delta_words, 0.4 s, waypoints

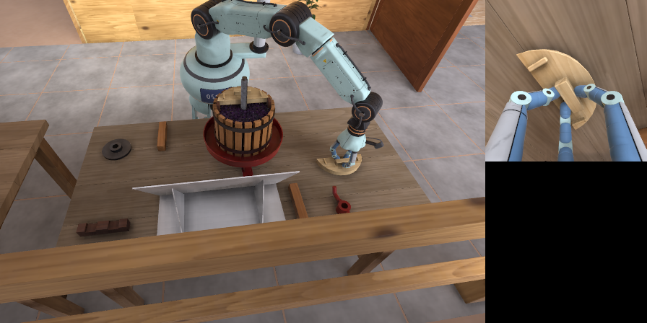R 396 771 666, 0 100 0, -78 0 -62, 22, tips 0 -18 145, 19 11 145, -15 7 144. Base. Camera 809, 1 76 65, 100 -2 0

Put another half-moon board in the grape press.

R left 2 up 96 near 1 tipaway 0 close 15t500502499i492496497m503500498 B500500500
